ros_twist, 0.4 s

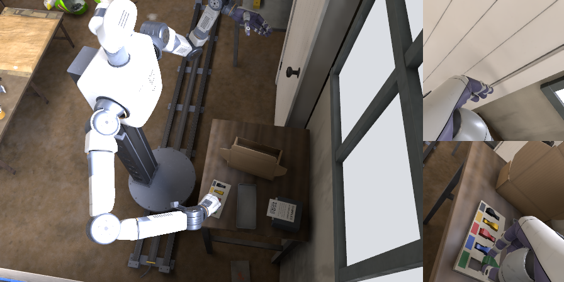R 458 -264 51, 11 1 -99, 17 98 3, 3, tips 15 34 124, 16 59 125, 7 45 62, -11 43 56, -22 42 51. L 458 406 450, 65 -73 -21, -66 -68 32, 96, tips 15 12 123, 21 -106 124, 4 -106 125, -13 -107 122, -28 -104 102. Base. Camera 637 -630 1435, -18 44 -88, 95 32 -3

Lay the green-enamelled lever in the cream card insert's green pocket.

right_twist: {linear: {x: -0.014, y: -0.001, z: -0.034}, angular: {x: -0.04, y: 0.05, z: 0.19}}
right_gripper: {position: 0.000}
right_thumb: {thumb_x: 0.000, thumb_y: 0.000, thumb_z: 0.000}
right_index: {index_x: 0.000, index_y: 0.000, index_z: 0.000}
right_middle: {middle_x: 0.000, middle_y: 0.000, middle_z: 0.000}
right_ring: {ring_x: 0.000, ring_y: 0.000, ring_z: 0.000}
right_little: {little_x: 0.000, little_y: 0.000, little_z: 0.000}
left_twist: {linear: {x: 0.000, y: 0.000, z: 0.000}, angular: {x: 0.00, y: 0.00, z: 0.00}}
left_gripper: {position: 0.096}
left_thumb: {thumb_x: 0.000, thumb_y: 0.000, thumb_z: 0.000}
left_index: {index_x: 0.000, index_y: 0.000, index_z: 0.000}
left_middle: {middle_x: 0.000, middle_y: 0.000, middle_z: 0.000}
left_ring: {ring_x: 0.000, ring_y: 0.000, ring_z: 0.000}
left_little: {little_x: 0.000, little_y: 0.000, little_z: 0.000}
cmd_vel: {linear: {x: 0.000, y: 0.000}, angular: {z: 0.000}}
